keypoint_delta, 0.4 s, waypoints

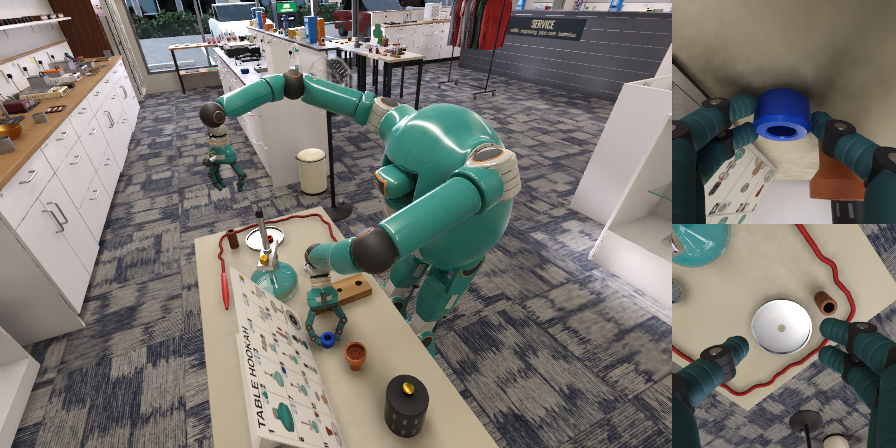R -372 503 944, -1 100 0, -95 -1 31, 51, tips 0 -35 146, 12 34 146, -12 34 147. L -57 795 563, 9 81 -57, 98 1 18, 35, tips 0 26 145, 12 -27 147, -12 -26 146. Base. Camera 818, -2 58 81, 100 4 0

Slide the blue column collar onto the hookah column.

R500500500504500499496500501t500500500i500500500m500500500 L492452505480500494510501503t500494499i500504500m500504499 B500500500
